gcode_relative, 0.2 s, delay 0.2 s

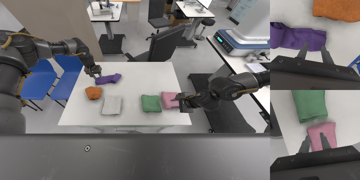R 358 -252 883, 31 31 -90, 94 0 33, 34. L 613 308 847, 6 -3 -100, -6 100 -3, 43. Base. Camera 120 -1 1431, 53 0 -85, 0 -100 0

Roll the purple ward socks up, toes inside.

T2 G91 G1 X-0.7 Y4.8 Z-10.4 A-1.0 B0.1 C1.4 S43.0
